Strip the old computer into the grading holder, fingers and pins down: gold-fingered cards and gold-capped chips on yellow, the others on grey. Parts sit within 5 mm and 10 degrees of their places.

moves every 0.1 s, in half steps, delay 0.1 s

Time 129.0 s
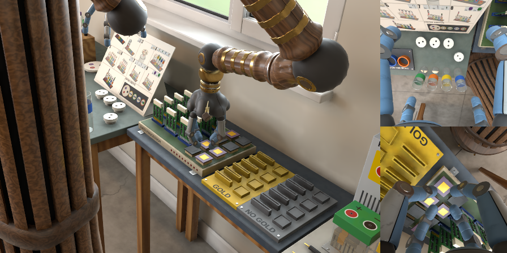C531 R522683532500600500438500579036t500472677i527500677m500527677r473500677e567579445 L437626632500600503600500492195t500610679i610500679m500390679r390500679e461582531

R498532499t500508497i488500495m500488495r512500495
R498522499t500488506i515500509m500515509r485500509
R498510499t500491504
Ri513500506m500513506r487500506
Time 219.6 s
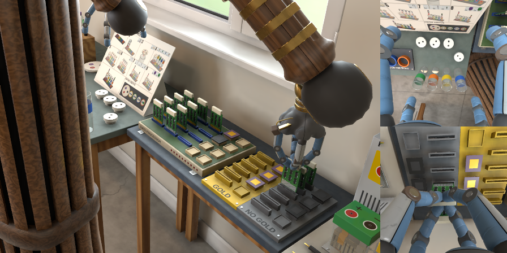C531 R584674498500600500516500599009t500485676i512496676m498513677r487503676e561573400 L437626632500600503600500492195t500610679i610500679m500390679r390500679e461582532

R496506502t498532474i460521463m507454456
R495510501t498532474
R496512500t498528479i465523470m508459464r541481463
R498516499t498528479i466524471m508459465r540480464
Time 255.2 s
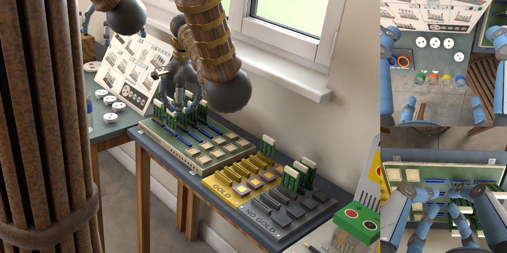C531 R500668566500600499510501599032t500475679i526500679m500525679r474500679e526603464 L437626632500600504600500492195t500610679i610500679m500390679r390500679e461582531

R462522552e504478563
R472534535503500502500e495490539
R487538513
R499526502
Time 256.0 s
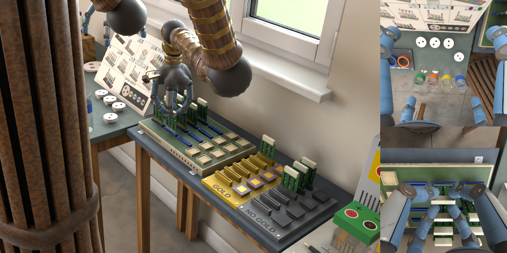C531 R493676576500600500512500599032t500475679i526500679m500525679r474500679e528599477 L437626632500600503600500492195t500610679i610500679m500390679r390500679e461582531

hold
hold
R499500497
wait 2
R499498497t500502500i498500500m500498500r502500500
Rt500505500i495500500m500494500r505500500
Rt500505500
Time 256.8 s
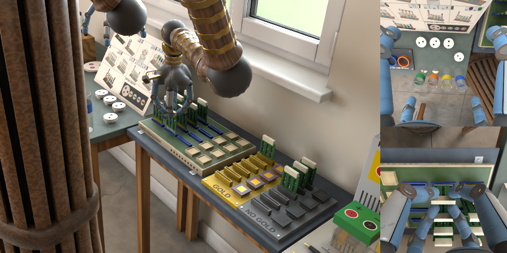C531 R493676576500600500512500599031t500475679i525500679m500525679r475500679e528599477 L437626632500600503600500492195t500610679i610500679m500390679r390500679e461582531

Rt500505500i494500500m500494500r505500500
Rt500505500i494500500m500494500r505500500
Rt500500499i494500500m500494500r505500500
Rt500499499i500500499m500498499r506500499
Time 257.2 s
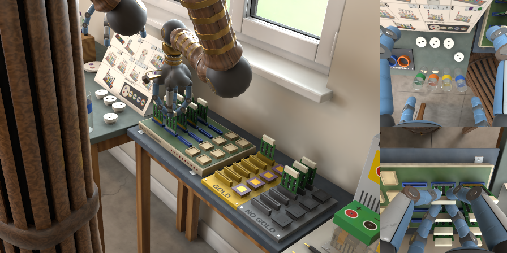C531 R493676576500600500512500599019t500480679i520500680m500519680r480500679e528599477 L437626632500600503600500492195t500610679i610500679m500390679r390500679e461582531

Rt500513493i482500489m501482489r516500490
Rt500527484i463501473m501464473r534500475
Rt500529482i460501470m501462471r536499472
Rt500529481i463504472m503461470r536496472
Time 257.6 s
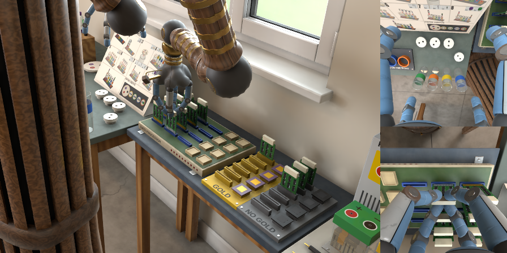C531 R493677576500600500512500599012t500483678i515497677m498515678r486502677e527599477 L437626632500600503600500492195t500610679i610500679m500390679r390500679e461582531

R500490500t500531478i461505468m503457464r540495466
R500484500t500533475i458506463m504454458r544495461
R501472498t500534473i457506461m504452455r545494458
R500470496
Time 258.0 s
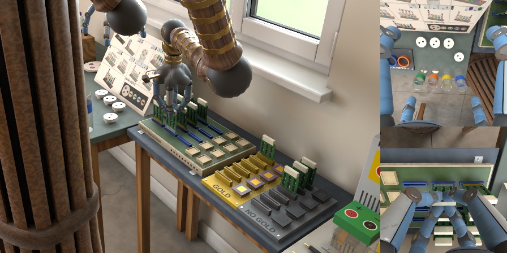C531 R493675576500600500512500599009t500485677i512496676m498514677r486504677e528599477 L437626632500600503600500492195t500610679i610500679m500390679r390500679e461582531

R512470484t500530477i461507467m504456461r541492464
R527470470t500525483i467508475m504462470r535492472
R543480456t500526482i467509474m504462469r535491471e501514452
R552492447t500529478i463509469m504457463r540491466e495516441
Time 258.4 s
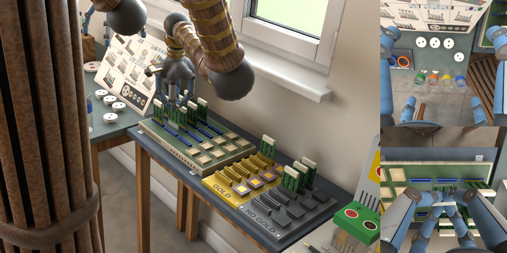C531 R498668571500600501512499599009t500485677i512496676m498514677r486504677e528601469 L437626632500600503600500492195t500610679i610500679m500390679r390500679e461582531

R553500443t500532475i459509464m504454458r544491461e503512441
R554502444t499534474i457509461m504452455r545491458e533496448
R555502442498502499500i457510462r545490458e566478455
R562502439t499533474e588462454
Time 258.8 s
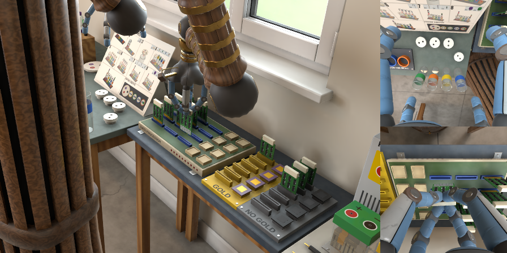C531 R509668559500600501512499599009t500486677i512496676m498514677r486504676e535601455 L437626632500600503600500492195t500610679i610500679m500390679r390500679e461582532

R570504430e580462443
R575502421t499533474i458511462m505452455r545489458e558470430
R576500419497502501500
R576500419t499533474i458512462r545488458
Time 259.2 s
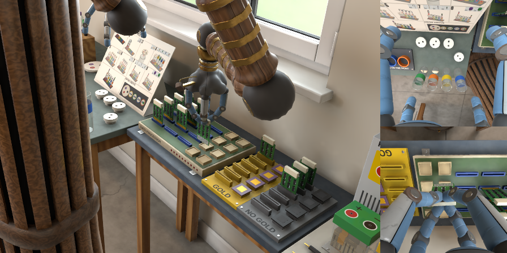C531 R525669544500600501513499599009t500486677i512496676m498514677r486503676e548594438 L437626632500600503600500492195t500610679i610500679m500390679r390500679e461582531

R577502422
R576502424497502501500t499533474i459513463m505453456r544487459
R576502424t499530478i463515469m506456462r541486464
R574502423t499525483i469516476m506462470r535485472
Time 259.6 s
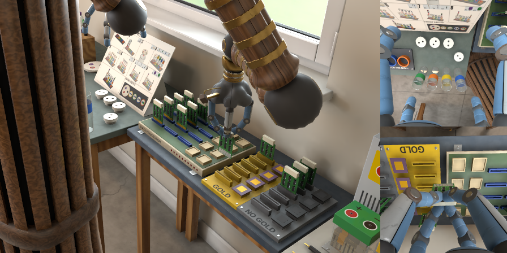C531 R542669526500600500514500599009t500486677i512497676m498514677r486503676e555587420 L437626631500600503600500492195t500610679i610500679m500390679r390500679e461582532

R574500423498502499500t499524483i470517477m506463471r534484473
R574500423t499524483m507463471
R574500423t499525483i470517477r534484472
R573502425t499525483i470518477r534483472
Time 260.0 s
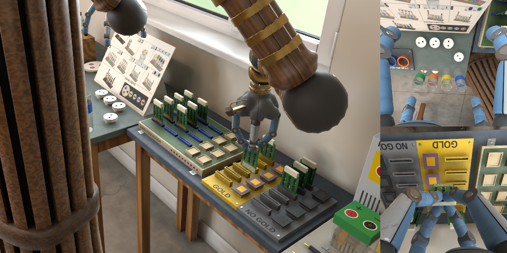C531 R557670511500600500515500599010t500485677i512497676m498514677r486503677e557581408 L437626632500600503600500492195t500610679i610500679m500390679r390500679e461582532

R572502426t499525483
R565506434t499525483i470519477r534482472
R544518454t499525483
R522524476t499525483
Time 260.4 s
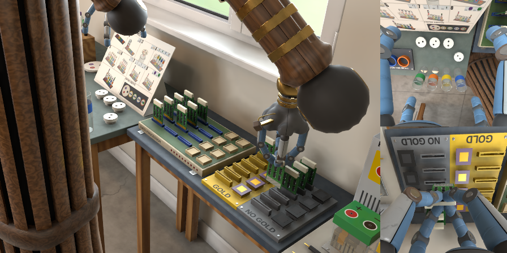C531 R574671495500600500515500599010t500485677i513497676m498514677r486503677e559572395 L437626631500600503600500492195t500610679i610500679m500390679r390500679e461582532

R506512490t498526482i469520476m508462469r535481471
R499500497t498526482
Rt498525483i470521477m508463471
Rt498525483r534480472
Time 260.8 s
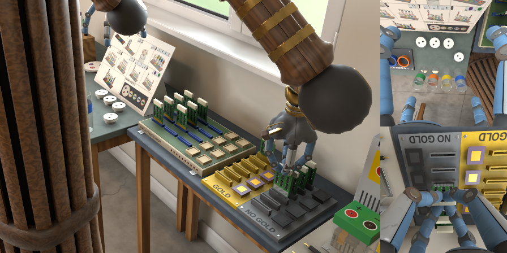C531 R577674491500600500515500599010t500485677i513497677m498514677r486503677e558572394 L437626632500600503600500492195t500610679i610500679m500390679r390500679e461582532

Rt498525482i470521476m508462470
Rt498525482
Rt498525482m509462470r534480471
Rt498525483
R496498500t498525483
Rt498525483
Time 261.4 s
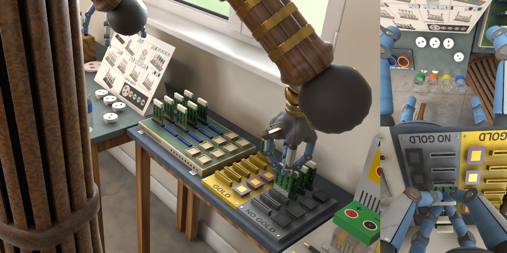C531 R577674491500600500515500599010t500485677i513497677m498514678r486503677e558572394 L437626632500600503600500492195t500610679i610500679m500390679r390500679e461582532

R497498501t498525482
Rt498525482
R497500501t498525482
R497502501500498500500t498525482
R497508501502496501500t498525482m510462469
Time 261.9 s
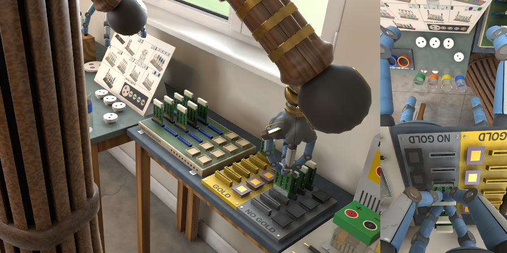C531 R577675492500600500515500599010t500485677i513497677m498514678r486503677e558572394 L437626632500600503600500492195t500610679i610500679m500390679r390500679e461582532

R497514498t498525482
R497516498500500500500t498525482
R497518501t498525482
R497516501t498525482
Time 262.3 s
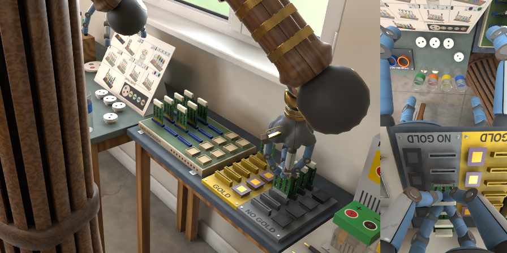C531 R577678492499600500514500599010t500485677i513497677m498514678r486503677e558573395 L437626632500600503600500492195t500610679i610500679m500390679r390500679e461582532

R497512501t497525482m511462469
R498508499t497525482
Rt497525482
Rt497529479i466521471m510458464r538480466
